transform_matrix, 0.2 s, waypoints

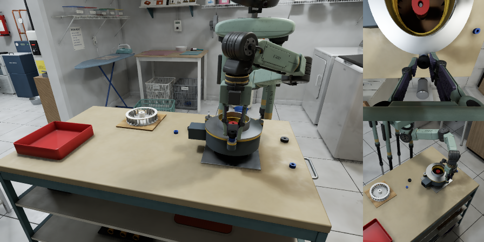R 806 -48 147, 0 0 -100, 3 100 0, 27. Base. Camera 1411 -34 456, -87 -25 -42, -27 96 -3
matrix: -0.999 0.032 -0.002 0.806 0.032 0.999 -0.003 -0.048 0.002 -0.003 -1.000 0.147; gripper: 0.027
base: 0.000 0.000 0.000

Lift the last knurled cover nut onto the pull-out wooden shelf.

matrix: -0.965 -0.261 -0.001 0.806 -0.261 0.965 -0.003 -0.047 0.002 -0.003 -1.000 0.147; gripper: 0.017
